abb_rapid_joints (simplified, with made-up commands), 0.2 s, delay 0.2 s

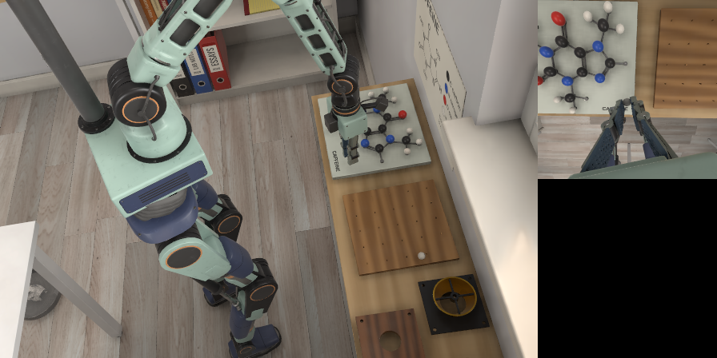R joints 10 45 -10 117 20 20 -30, 433 -131 81, 0 0 -100, -9 -100 0, 16. Torso joints 421. Base. Camera 30 -906 1260, 13 57 -81, 88 -44 -16
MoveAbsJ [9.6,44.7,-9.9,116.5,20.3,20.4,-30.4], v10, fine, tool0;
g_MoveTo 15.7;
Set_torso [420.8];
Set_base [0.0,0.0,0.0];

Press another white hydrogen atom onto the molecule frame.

MoveAbsJ [0.6,45.9,-7.2,114.9,16.1,20.2,-31.1], v300, fine, tool0;
g_MoveTo 0.0;
Set_base [-0.1,-0.1,0.0];
